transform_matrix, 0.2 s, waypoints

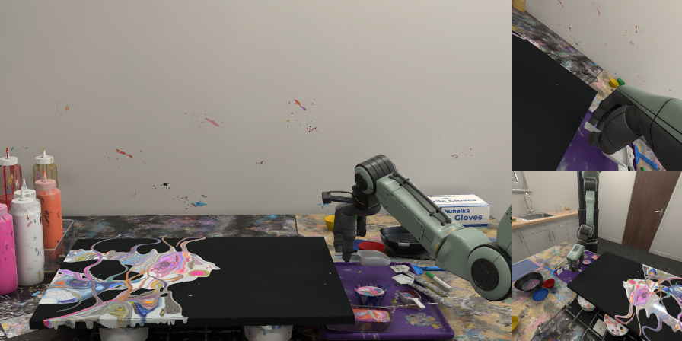R 696 -179 79, 8 -2 -100, 73 -67 7, 10, tips 19 40 149, 30 70 150, 8 70 150, -13 50 68. Camera -254 1140 672, 66 -71 -24, -73 -68 0
matrix: 0.673 0.734 0.084 0.696 0.738 -0.675 -0.017 -0.179 0.044 0.074 -0.996 0.079; gripper: 0.010; thumb: 0.019 0.040 0.149; index: 0.030 0.070 0.150; middle: 0.008 0.070 0.150; ring: -0.013 0.050 0.068

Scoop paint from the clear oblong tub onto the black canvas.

matrix: 0.588 0.797 0.139 0.675 0.798 -0.599 0.061 -0.163 0.133 0.075 -0.988 0.113; gripper: 0.000; thumb: 0.021 0.049 0.146; index: 0.030 0.065 0.149; middle: 0.008 0.066 0.148
